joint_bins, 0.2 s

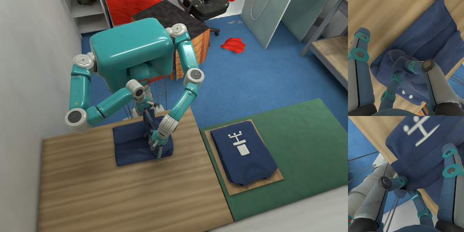R joints 80 39 -69 129 -96 85 21, 302 -57 169, 3 16 -99, -9 -98 -16, 0, tips 0 -6 122, 76 0 122, 0 8 121, -75 0 122. L joints 86 8 -66 50 -85 75 -44, 513 -101 150, -8 -37 -93, -15 -91 38, 0, tips 0 7 121, 75 0 122, 0 -6 122, -84 0 118. Torso joints 432. Base. Camera 909 -186 1132, -45 22 -86, 44 90 0

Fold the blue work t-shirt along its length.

129 125 127 124 128 128 122 0 128 128 128 128 128 128 128 128 128 128 128 128 125 135 127 138 127 127 136 0 128 128 128 128 128 128 128 128 128 128 128 128 128 128 129 124
